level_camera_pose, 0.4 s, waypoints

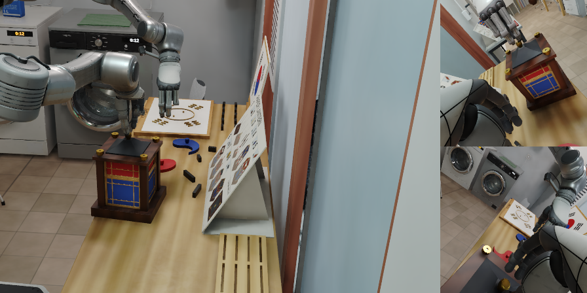R -221 598 1424, 0 100 7, 9 -7 99, 25, tips 15 31 133, 26 72 135, 6 72 135, -11 45 65. L -143 639 1666, 0 100 0, -13 0 99, 27, tips 15 -29 134, 25 -72 135, 7 -72 135, -11 -43 71. Base. Camera 842, 2 41 91, 100 -4 0
R445649606500600507509493599025t500500500i500500500m500500500r500500500 L464660666500600500487500599027t500500500i500500500m500500500r500500500 B500500500

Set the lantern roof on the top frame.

R447640589500600507509493599027t500499501i500500501m501500501r500499506 L464660666500600501487500599027t500499499i501499500m500499500r499500500
